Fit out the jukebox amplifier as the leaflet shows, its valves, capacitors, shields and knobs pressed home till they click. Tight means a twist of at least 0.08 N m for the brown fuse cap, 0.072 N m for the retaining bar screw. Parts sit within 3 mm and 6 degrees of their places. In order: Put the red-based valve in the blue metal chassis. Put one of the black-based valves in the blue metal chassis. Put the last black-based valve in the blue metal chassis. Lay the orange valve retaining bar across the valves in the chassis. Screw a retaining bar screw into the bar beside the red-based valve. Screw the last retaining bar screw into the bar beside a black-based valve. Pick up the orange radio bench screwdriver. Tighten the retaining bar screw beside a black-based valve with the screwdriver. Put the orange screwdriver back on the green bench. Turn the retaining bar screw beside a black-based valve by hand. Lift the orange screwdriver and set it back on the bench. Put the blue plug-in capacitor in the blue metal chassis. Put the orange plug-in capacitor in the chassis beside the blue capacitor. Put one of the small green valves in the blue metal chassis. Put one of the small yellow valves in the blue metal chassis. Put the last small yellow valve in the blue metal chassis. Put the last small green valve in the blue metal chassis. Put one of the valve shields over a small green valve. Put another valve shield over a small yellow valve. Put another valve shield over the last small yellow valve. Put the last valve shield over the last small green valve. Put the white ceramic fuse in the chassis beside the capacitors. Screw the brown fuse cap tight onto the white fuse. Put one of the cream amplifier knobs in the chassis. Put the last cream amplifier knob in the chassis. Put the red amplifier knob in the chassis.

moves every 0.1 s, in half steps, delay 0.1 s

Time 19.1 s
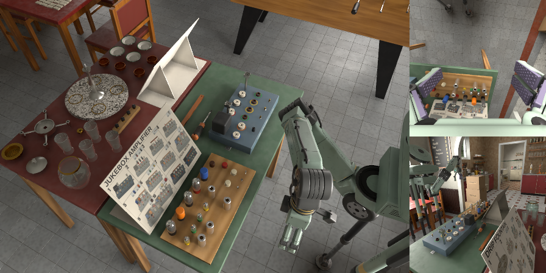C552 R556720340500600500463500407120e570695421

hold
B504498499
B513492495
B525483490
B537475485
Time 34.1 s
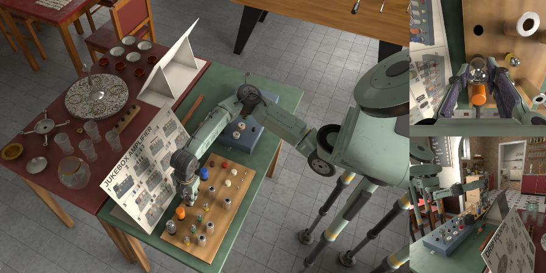C552 R478781395500600500588500453032e535722466

hold
hold
R500480500
R501456502
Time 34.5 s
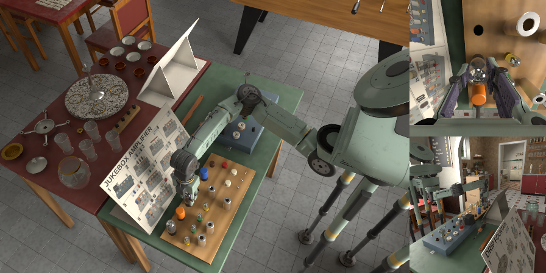C552 R478779395500600500589500453031e535722465

R505426512e514466502
R511404526e526454510
R530394556e545452532
R547390584e566454552
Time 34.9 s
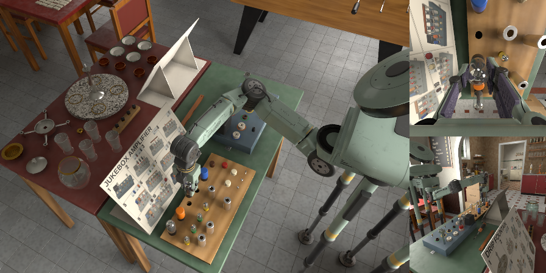C552 R482760402499600500588501453031e541713469

R562398603e582462563
R572410612e592470566
R580436614e597486569
R580466612e599502568
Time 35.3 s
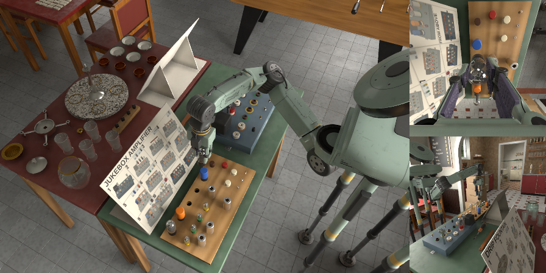C552 R497741425498600500588501453031e561707483

R582488613e602518566
R583498611e603528561
R581502610e611520548
R578502614e623506535
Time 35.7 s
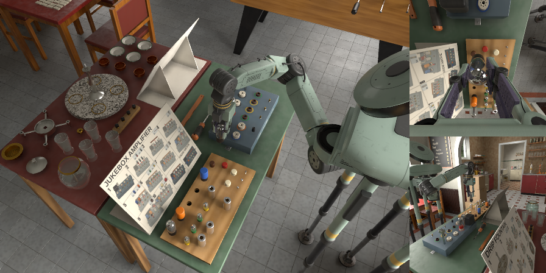C552 R515739449499600500589501453031e585711496

R573502616e624502523
R567502621e620500511
R560502625e605500503
R552500631501500498500e591494495
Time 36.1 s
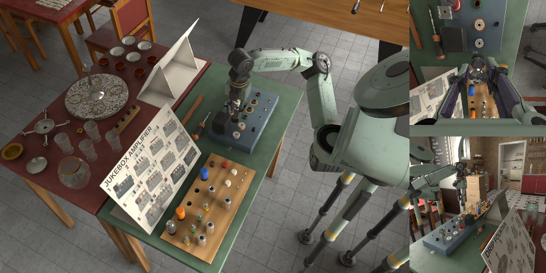C552 R529739475499600500589501453031e610711499

R536500631e557504497
R523502631e535498495
R509508636e519490493
R497516626e496502501
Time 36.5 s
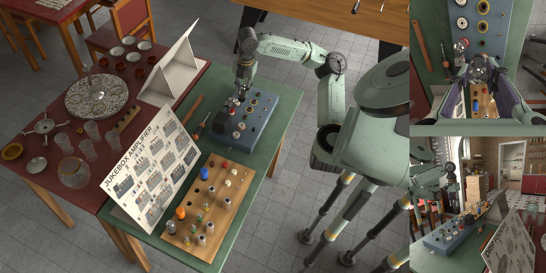C552 R535740503500600499589500454031e619711498

R490544607e488524511
R486572577e491538516
R489584545e500542515
R493580519e507542512
